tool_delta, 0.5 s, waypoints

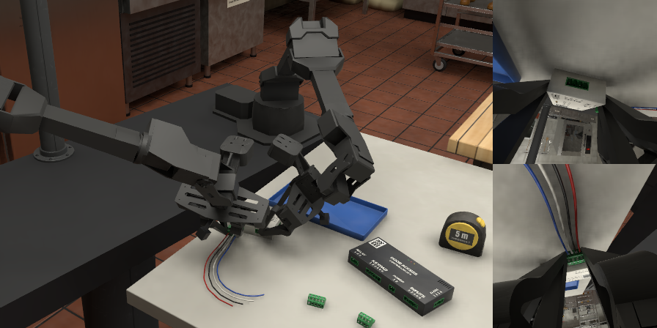R -7 608 879, 18 85 49, -93 -1 36, 19. L 58 615 917, -65 71 26, -39 -2 -92, 55. Camera 634, 1 48 88, 100 -3 0

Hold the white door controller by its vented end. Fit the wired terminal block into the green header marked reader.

R495502505500500501490 L500500500500500500490
